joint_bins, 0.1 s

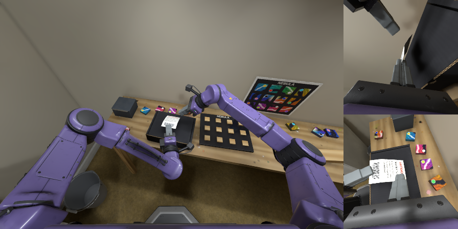R joints 61 37 117 88 67 75 -55, 585 -54 149, 16 62 -76, 97 -26 0, 0. L joints 87 8 53 109 -46 132 -10, 506 15 124, 99 9 -14, -14 -1 -99, 0. Torso joints 768. Base. Head 0 50. Camera 127 -1 679, 64 0 -77, 0 -100 0

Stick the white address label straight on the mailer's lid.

128 128 128 128 128 128 128 0 128 127 128 128 128 129 127 0 128 128 128 128 128 128
